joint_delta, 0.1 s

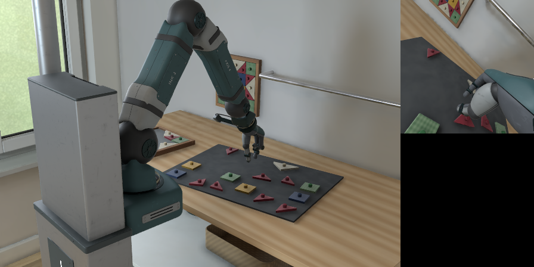R joints -8 28 120 -4 2, 580 90 71, -1 2 -100, 99 11 0, 12, tips 15 27 125, 16 66 125, 6 44 74. Torso joints 572. Base. Camera -555 -965 710, 61 71 -34, 76 -65 0

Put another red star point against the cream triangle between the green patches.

R510497501502496499t500500500i499500500m500500500 B500500500
